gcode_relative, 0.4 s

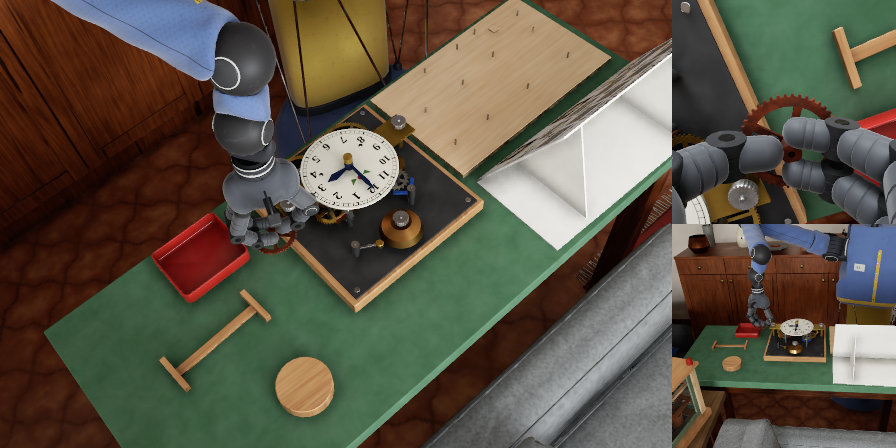R 749 -423 934, 0 0 -100, -13 -99 0, 0, tips 0 -12 159, 15 8 160, -15 10 160. Camera 1396 -490 1929, -52 13 -84, 39 91 -10

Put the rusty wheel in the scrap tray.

G91 G1 X-44.8 Y-71.3 Z-26.5 A0.2 B-0.5 C-3.1 S0.2
